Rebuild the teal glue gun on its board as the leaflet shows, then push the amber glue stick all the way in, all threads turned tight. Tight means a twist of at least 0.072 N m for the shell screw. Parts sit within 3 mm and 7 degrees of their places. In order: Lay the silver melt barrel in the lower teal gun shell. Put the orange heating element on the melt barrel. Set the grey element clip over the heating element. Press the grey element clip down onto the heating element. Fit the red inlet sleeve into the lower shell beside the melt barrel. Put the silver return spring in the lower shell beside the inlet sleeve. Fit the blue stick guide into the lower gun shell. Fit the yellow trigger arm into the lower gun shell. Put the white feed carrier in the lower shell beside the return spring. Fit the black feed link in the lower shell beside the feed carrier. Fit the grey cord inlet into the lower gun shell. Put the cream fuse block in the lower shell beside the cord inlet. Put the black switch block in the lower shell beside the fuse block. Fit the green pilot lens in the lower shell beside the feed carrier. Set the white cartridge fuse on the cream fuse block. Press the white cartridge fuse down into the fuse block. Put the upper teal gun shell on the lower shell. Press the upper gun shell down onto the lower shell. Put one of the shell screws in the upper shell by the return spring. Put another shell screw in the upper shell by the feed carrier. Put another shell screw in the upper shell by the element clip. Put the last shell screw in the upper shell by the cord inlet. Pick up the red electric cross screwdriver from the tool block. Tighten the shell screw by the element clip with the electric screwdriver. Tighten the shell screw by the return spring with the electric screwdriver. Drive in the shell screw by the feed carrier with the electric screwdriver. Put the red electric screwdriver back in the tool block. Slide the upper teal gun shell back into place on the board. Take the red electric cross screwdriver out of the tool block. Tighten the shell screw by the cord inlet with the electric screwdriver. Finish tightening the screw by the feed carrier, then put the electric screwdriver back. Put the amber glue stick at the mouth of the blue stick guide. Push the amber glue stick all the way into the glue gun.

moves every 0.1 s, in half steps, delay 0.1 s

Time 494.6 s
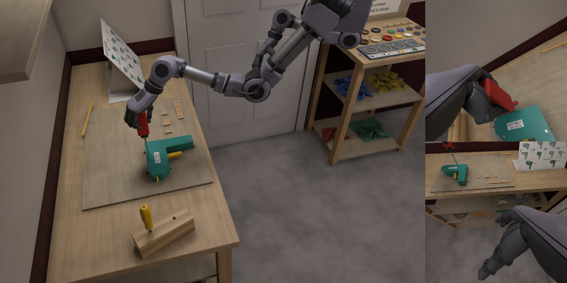C543 R556702576526582449409538516096t515488623i526605624m505606625r484606622l460602603e644675598 L430694484498600502591501542034t506476623i523428625m505425625r487433622l468434609e533666492

L546504511492500528500t517445468r499501500
L559510514492500533500
L558512513493500536500
L555514513491500537500
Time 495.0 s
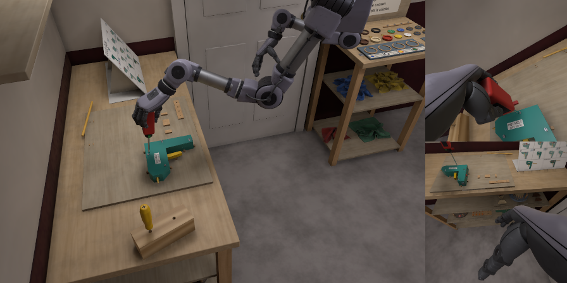C543 R556702577526582449409539516096t515488623i526605624m505606625r484606622l460602603e644675598 L438694486481598498589518541035t510477623i523428625m505426625r488434622l468434609e547674492

L553516512491500535500
L553518512491500535500
L548518512492500533500
L529510509497502521500
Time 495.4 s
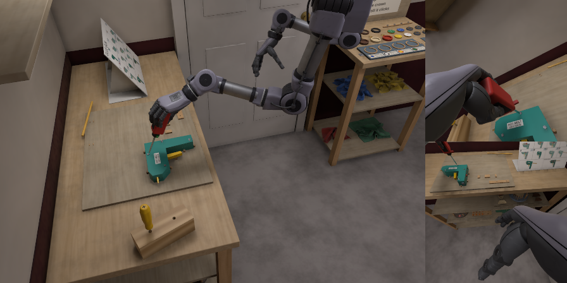C543 R556702576526582449409539516096t515488623i526605624m505606625r484606622l460602603e644675598 L449697488456589491581544539035t511477624i523428625m505426625r488434622l468434609e569681493

L509496502
L497490497499500502500t514444467i497535485m500523491
hold
hold
